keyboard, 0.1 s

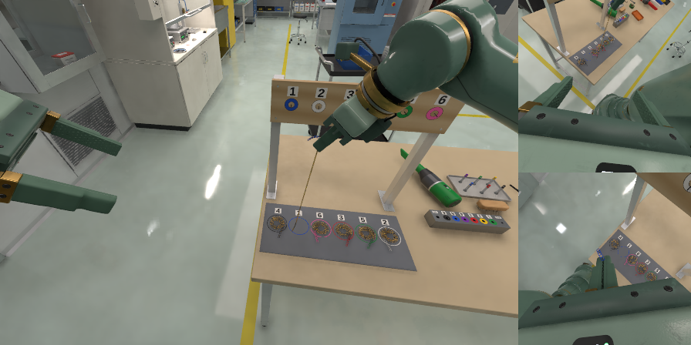R 120 249 339, -36 87 33, 67 0 74, 1. L -191 188 199, 68 69 24, 40 -9 -91, 110. Base. Camera 1488, 0 69 72, 100 0 0

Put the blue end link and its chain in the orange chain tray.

R> x1 B 1 -15 0.1
